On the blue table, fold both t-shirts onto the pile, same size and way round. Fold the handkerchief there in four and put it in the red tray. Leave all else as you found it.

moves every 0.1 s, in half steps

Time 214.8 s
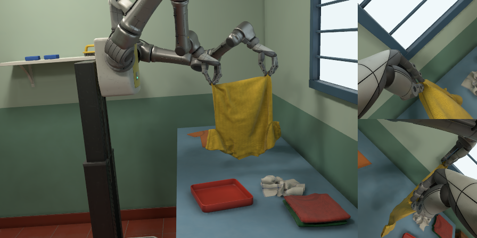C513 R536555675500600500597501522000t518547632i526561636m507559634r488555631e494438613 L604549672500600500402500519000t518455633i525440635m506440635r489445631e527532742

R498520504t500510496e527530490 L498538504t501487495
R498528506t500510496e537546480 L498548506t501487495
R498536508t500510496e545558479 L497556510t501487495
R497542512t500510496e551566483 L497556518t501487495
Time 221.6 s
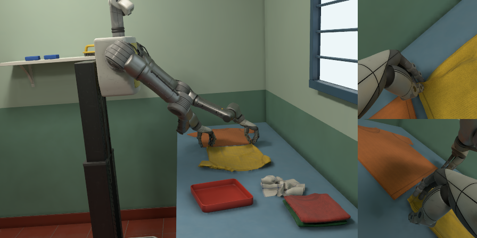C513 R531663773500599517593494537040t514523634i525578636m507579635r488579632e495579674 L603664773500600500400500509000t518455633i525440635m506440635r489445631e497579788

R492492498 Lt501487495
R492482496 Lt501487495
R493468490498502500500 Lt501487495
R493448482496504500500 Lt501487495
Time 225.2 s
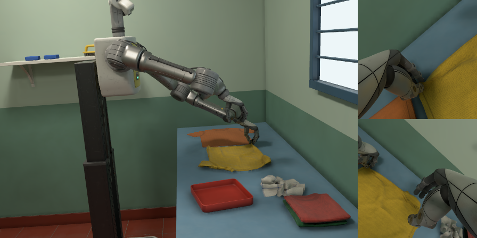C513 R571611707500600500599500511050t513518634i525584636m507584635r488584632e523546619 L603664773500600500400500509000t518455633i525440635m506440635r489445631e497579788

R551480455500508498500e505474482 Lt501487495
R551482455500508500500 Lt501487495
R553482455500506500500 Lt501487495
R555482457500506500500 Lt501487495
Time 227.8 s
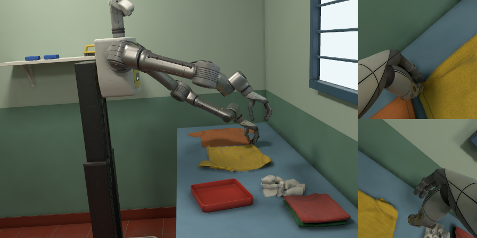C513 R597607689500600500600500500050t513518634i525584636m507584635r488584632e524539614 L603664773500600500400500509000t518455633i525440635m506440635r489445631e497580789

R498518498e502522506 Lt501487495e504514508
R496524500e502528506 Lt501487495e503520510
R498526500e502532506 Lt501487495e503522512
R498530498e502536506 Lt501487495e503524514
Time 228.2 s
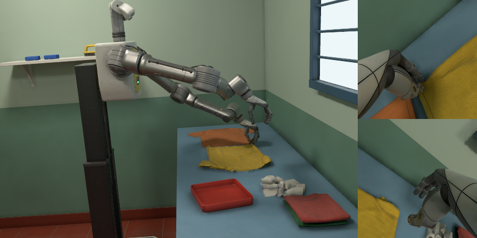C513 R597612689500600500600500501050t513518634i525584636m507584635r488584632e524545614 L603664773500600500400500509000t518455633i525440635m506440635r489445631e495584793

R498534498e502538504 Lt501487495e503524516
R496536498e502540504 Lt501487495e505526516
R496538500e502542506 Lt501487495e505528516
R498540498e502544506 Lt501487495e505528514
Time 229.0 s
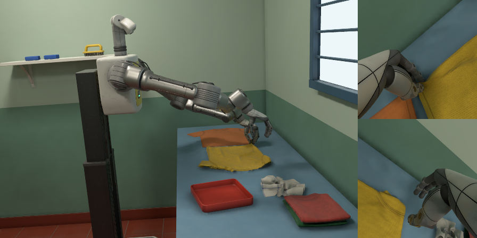C513 R597630689500600500600500500050t513518634i525584636m507584635r488584632e524562614 L603664773501600500400500509000t518455633i525440635m506440635r489445631e494596803

R498542498e502546506 Lt501487495e507526510
R498542498e502546504 Lt501487495e507526510
R498540498e502544504 Lt501487495e510526509
R498538498e502542504 Lt501487495e510526509
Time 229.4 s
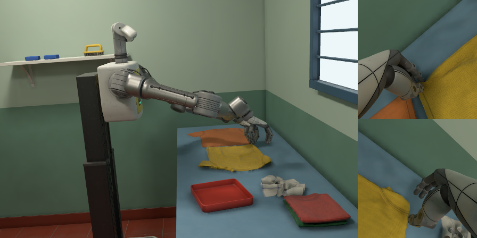C513 R597640689500600500600500501050t513518634i525584636m507584635r488584632e524572614 L603664773501600500400500509000t518455633i525440635m506440635r489445631e494602807

R496534498e502540504 Lt501487495e510526509
R496532498e502540504 L498498498t501487495e510524507
R498528498e502536504 Lt501487495e510520505
R498524498e502530506 Lt501487495e508516502
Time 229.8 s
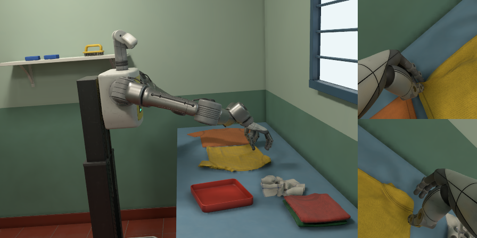C513 R597647689500600500600500500050t513518634i525584636m507584635r488584632e524579613 L603664773500600500400500509000t518455633i525440635m506440635r489445631e495608810

R498520500e502524506 Lt501487495e508514500
R496518500e502520506 Lt501487495
R498512498e502516506 L498500498t501487495
R498508498 Lt501487495
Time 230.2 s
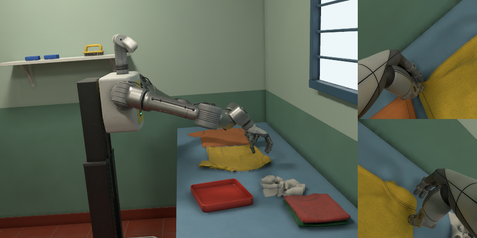C513 R597651689500600500600500501050t513518634i525584636m507584635r488584632e524583614 L603664773500600500400500509000t518455633i525440635m506440635r489445631e495610811

Lt501487495
Lt501487495
L496498500t501487495
Lt501487495
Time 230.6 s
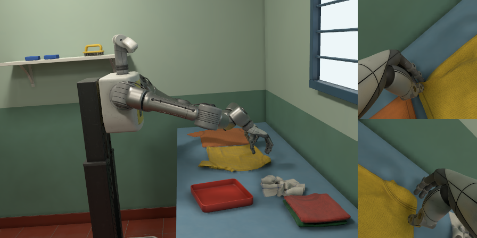C513 R597652689500600500600500500050t513518634i525584636m507584635r488584632e524584614 L603664773500600500400500509000t518455633i525440635m506440635r489445631e495610811

Lt501487495
Lt501487495
R502500498t500499500i500501500m500501500r500501500 Lt501487495
R508502498 Lt501487495
R514504501 Lt501487495
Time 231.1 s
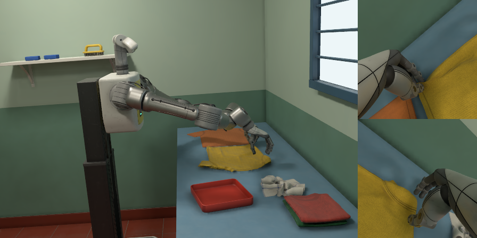C513 R598652689500600500600500500051t513517634i525584636m507584635r488584631e524584614 L603664773500600500400500509000t518455633i525440635m506440635r489445631e495610811

R520506501 Lt501487495
R524510501 Lt501487495
R526512502 Lt501487495
R524514501500502498500 Lt501487495
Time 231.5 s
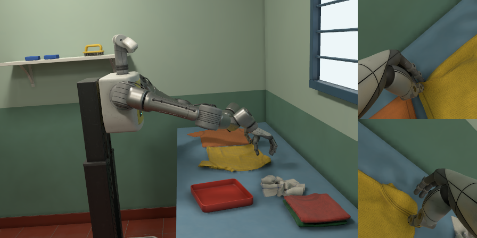C513 R603654690499600500600501501051t513517634i525584636m507585635r488585631e525585619 L603664773500600500400500509000t518455633i525440635m506440635r489445631e495610811

R520516499 Lt501487495
R516518501 Lt501487495
R512518499 Lt501487495
R506520500 Lt501487495
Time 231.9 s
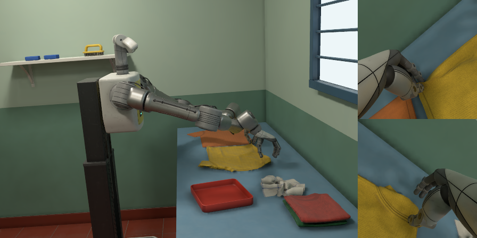C513 R607658690500600500600500500051t513517634i525584636m507585635r488585631e525588623 L603664773500600500400500509000t518455633i525440635m506440635r489445631e495610811

R502522500 Lt501487495
R498524500 Lt501487495
R496526500 Lt501487495
R496524498e499512514 Lt501487495
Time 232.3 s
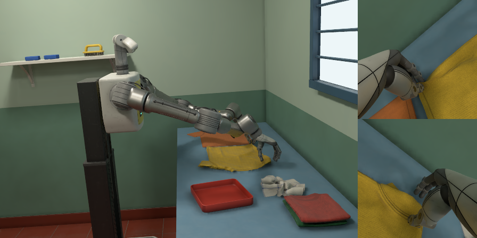C513 R608664691500600500600500500051t513517634i525584636m507585635r488585631e524591625 L603664773500600500400500509000t518455633i525440635m506440635r489445631e495610811

R498522498 Lt501487495
R498516498 Lt501487495
R498512500 Lt501487495
R498506498 Lt501487495
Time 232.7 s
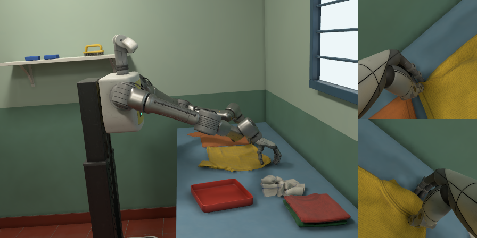C513 R608668691500600500600500500051t513517634i525584636m507585635r488585631e524593626 L603664773500600500400500509000t518455633i525440635m506440635r489445631e495610811

Rt500501500i500499500m500499500r500499500 Lt501487495
R494500498t500503500r500496500 Lt501487495
R492500498t500508499i500496499m500498499r500494500 Lt501487495
R492500498t500502500i500498500m500498500r500498500 Lt501487495
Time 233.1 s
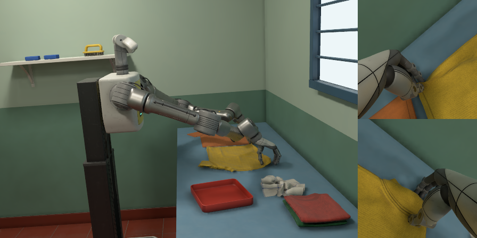C513 R607668691500600500600500500048t513519634i525583635m507584635r488581632e524593626 L603664773500600500400500509000t518455633i525440635m506440635r489445631e495610811

R492500500i500499500m500499500r500498500 Lt501487495
R492500500t500504500i500497500m500498500r500497500 Lt501487495
R492500498t500501500i500498500 Lt501487495
R492500498t500503500i500495500m500495500r500496500 Lt501487495
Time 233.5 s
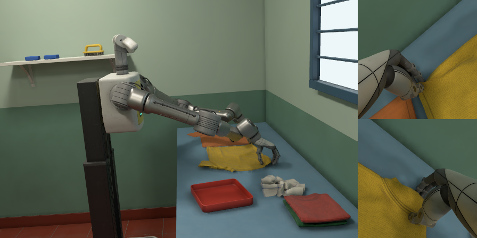C513 R606668691500600500600500500042t514523634i525580635m507582635r488578632e524593625 L603664773500600500400500509000t518455633i525440635m506440635r489445631e495610811

R492500498t500503500i500496500r500497500 Lt501487495
R492500500i500495500m500496500r500496500 Lt501487495
R492500500t500502500i500495500m500496500 Lt501487495
R492500498t500502500i500496500m500496500r500496500 Lt501487495
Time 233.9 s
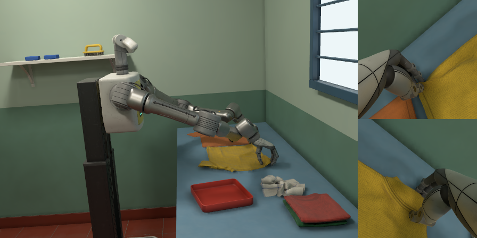C513 R605668691500600500600500500033t515527634i525575635m507577635r488574631e523593624 L603664773500600500400500509000t518455633i525440635m506440635r489445631e495610811

R492500498i500495500m500496500r500496500 Lt501487495
R492500498t500502501i500495500m500496500r500496500 Lt501487495
R492498498t500502501i500495500m500496500r500496500 Lt501487495
R492498498t500502501i500495500m500496500r500496500 Lt501487495
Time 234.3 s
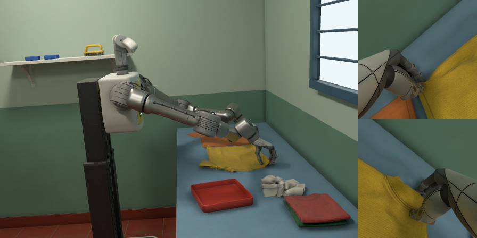C513 R604668691500600500600500500023t515531634i525569635m507572635r488569632e523594623 L603664773500600500400500509000t518455633i525440635m506440635r489445631e495610811

R492500498t500503500i500496500m500496500r500496500 Lt501487495
R492500500t500503500i500496500m500496500r500496500 Lt501487495
R490502499t500503500i500496500m500496500r500496500 Lt501487495
R490502499t500503500i500496500m500496500r500496500 Lt501487495
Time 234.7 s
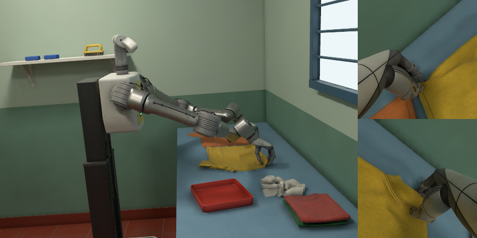C513 R603668691500600500600500500014t516535634i525564635m507567635r488564632e523594623 L603664773500600500400500509000t518455633i525440635m506440635r489445631e495610811

R490502499t500502501i500496500m500496500r500496500 Lt501487495
R492502500t500502501i500495500m500496500r500494500 Lt501487495
R492502500t500501501i500495500m500495500r500494500 Lt501487495
Rt500502501i500494500r500494500 Lt501487495
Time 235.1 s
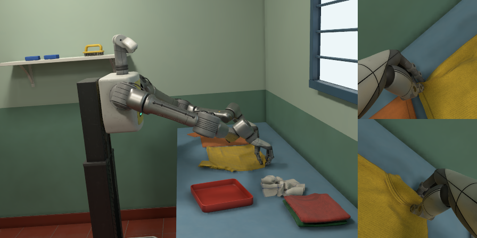C513 R601668691500600500600500500004t517540634i525559636m507562635r488558632e523594622 L603664773500600500400500509000t518455633i525440635m506440635r489445631e495610811

Rt500503500i500494499m500495500r500494500 Lt501487495
R496504498t501503500i499493498m500495500 Lt501487495
Rt501505500i499493498m500495500 Lt501487495
Rt500501500i499497499m500494499 Lt501487495
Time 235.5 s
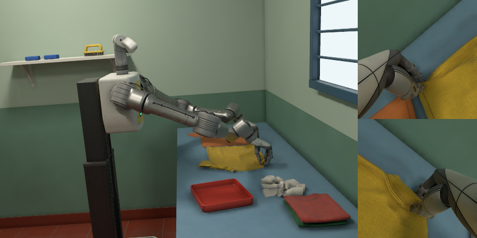C513 R601668691500600500600500500000t517541635i526557636m507558636r488552632e523594622 L603664773500600500400500509000t518455633i525440635m506440635r489445631e495610811

Rm500493499 Lt501487495
Rt501507498i498494498m499496498 Lt501487495
Rt501514496i497490497m499495497 Lt501487495
Rt502520493i497487495m499494496 Lt501487495
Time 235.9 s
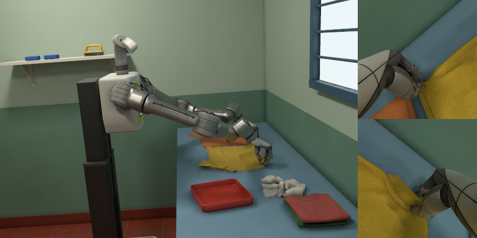C513 R601668691500600500600500500000t517541635i526557637m507557636r488552632e523594622 L603664773500600500400500509000t518455633i525440635m506440635r489445631e495610811

Rt502520493 Lt501487495
Rt502520493 Lt501487495
Rt502520492i496487495 Lt501487495
Rt502520492 Lt501487495
Rt502519493 Lt501487495
R498502498t502519493 L498496498t501487495
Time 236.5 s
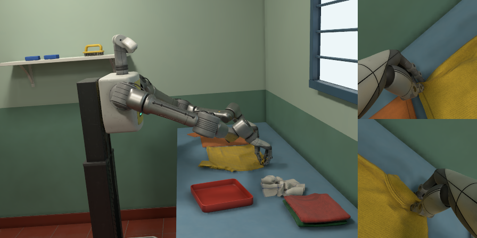C513 R601668691500600500600500500000t517542635i527556636m507557636r488552632e523594622 L603664773500600500400500509000t518455633i525440635m506440635r489445631e495610811

R496496498500500498500t502520493 L496492498500500498500t501487495
R492490498500500494500t502520493 L492488500500498496500t501487495
R490480499500500492500t502520493 L488484499498498494500t501487495
R486474499500500492500t502519493e501490488 L484480499498498492500t501487495
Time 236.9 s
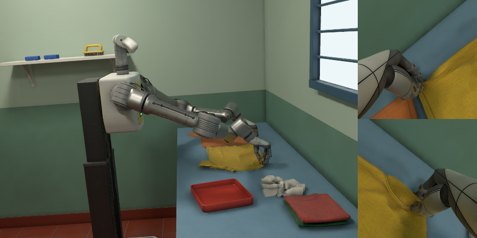C513 R600666691504600500600496500000t517543635i527556636m507557636r488552632e522594620 L602662773504600499400504508000t518455633i525440635m506440635r489445631e494611812

R484472499500498492500t502519493 L480480499498498492500t501487495
R484472497501498490500t502519493 L478480499500498492500t501487495
R482474497501500490500t502519493 L476482499501498490500t501487495
R478478499499500490500t502519493 L474482498499500488500t501488495
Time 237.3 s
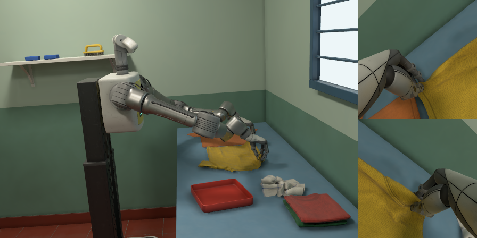C513 R597660691511599500599489500000t517543635i527556636m507557636r488552632e522593615 L597658773511599499401511506000t518455633i525440635m506440635r489445631e488613816

R478480499499500488500t502519493 L472482498499500488500t501488495
R478482499501500488500t502519493 L474482498499498490500t501488495
R478484499501500490500t502519493 L474484498499498490500t501488496
R482486499500500492500t502519493 L478488499498500492500t501488496
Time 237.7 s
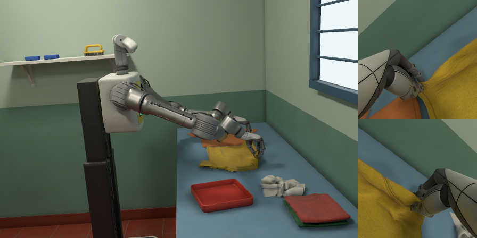C513 R593657691519598500598481500000t517543635i527556636m507557636r488552632e520594612 L592655773519598499402519505000t518455633i525440635m506440635r489445631e482616819

R486492499t502519493 L484490499500500494500t501488496
R490496499500500498500t502519493 L490494499t501488495
Rt502519493 Lt501488495
Rt502519493 Lt501488495
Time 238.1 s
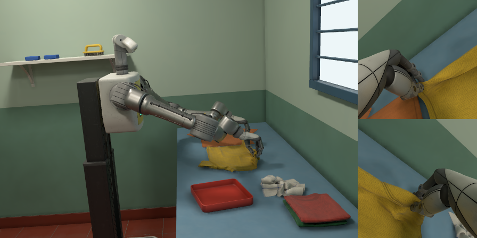C513 R592656691521598500598479500000t517543635i527556636m507557636r488552632e519594611 L591654773520598499402520505000t518455633i525440635m506440635r489445631e479616820

R498498498t502519493 L498498498t501488495
Rt502519493 Lt501488495
Rt502519493 Lt501488495
Rt502519493 Lt501488495
Rt502519493 Lt501488495
R494498498500500498500t502519493 L494498498500500498500t501488496
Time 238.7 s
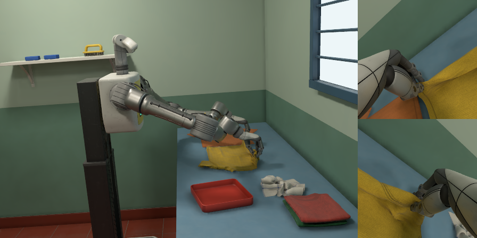C513 R592656691521598500598479500000t517543635i527556636m507557636r488552632e519594610 L591654773520598499402520505000t518455632i525440635m506440635r489445631e479616820

R490498497500500494500t502519493 L488498499498498494500t501488496
R484500499500500492500t502519493e496506496 L480502499498498492500t501488496
R478500499499500488500t502519493e494510496 L474504498501498488500t501488495
R476502497499500484500t502519493e490518495 L468506498501496484500t501488495
